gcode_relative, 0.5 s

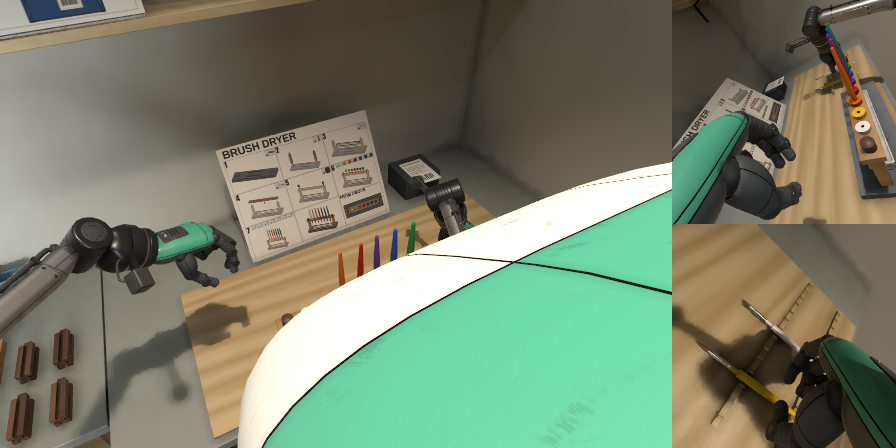R 527 -397 64, -5 23 -97, 5 -97 -23, 10, tips 18 29 106, 18 65 108, 6 44 74, -10 40 66, -21 39 59. L 554 99 250, 2 -27 -96, -35 90 -26, 22, tips 15 -28 124, 24 -65 125, 7 -65 125, -10 -40 66, -21 -39 60. Base. Camera 41 96 763, 69 -30 -66, -43 -90 -5

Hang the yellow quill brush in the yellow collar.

T1 G91 G1 X-0.2 Y0.1 Z-21.4 A0.1 B-1.6 C-2.3 S9.8
T2 G91 G1 X0.0 Y0.0 Z0.0 A0.0 B0.0 C0.0 S22.9
